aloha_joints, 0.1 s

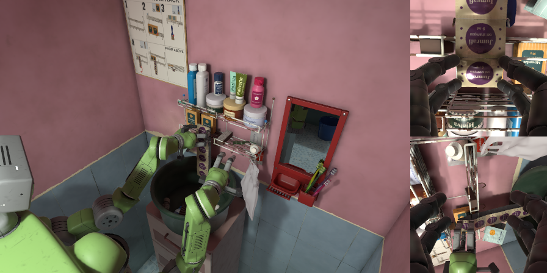R joints 32 6 61 103 75 -121 -140, 557 -329 1440, 96 6 -27, -28 6 -96, 80, tips 19 -48 146, 18 48 146, -18 48 147, -18 -48 147. L joints -38 39 49 52 128 85 83, 712 -157 1450, 94 -18 -29, 19 98 1, 47, tips 18 32 146, 18 -31 146, -18 -31 147, -18 35 147. Torso joints 829. Base. Camera -88 -542 2055, 75 34 -57, 41 -91 -1
[-0.665, 0.682, 0.853, 0.911, 2.231, 1.475, 1.456, 0.37, 0.018, 0.032, 0.146, 0.018, -0.031, 0.146, -0.018, -0.031, 0.147, -0.018, 0.035, 0.147, 0.554, 0.101, 1.066, 1.805, 1.314, -2.107, -2.445, 0.63, 0.019, -0.048, 0.146, 0.018, 0.048, 0.146, -0.018, 0.048, 0.147, -0.018, -0.048, 0.147, 0.829, 0.000, 0.000, 0.000]

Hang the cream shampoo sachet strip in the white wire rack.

[-0.663, 0.659, 0.849, 0.919, 2.237, 1.479, 1.461, 0.26, 0.018, 0.019, 0.143, 0.018, -0.013, 0.141, -0.018, -0.012, 0.141, -0.018, 0.015, 0.142, 0.554, 0.101, 1.067, 1.806, 1.315, -2.108, -2.444, 0.63, 0.019, -0.048, 0.147, 0.018, 0.048, 0.147, -0.018, 0.048, 0.147, -0.018, -0.048, 0.147, 0.829, 0.000, 0.000, 0.000]
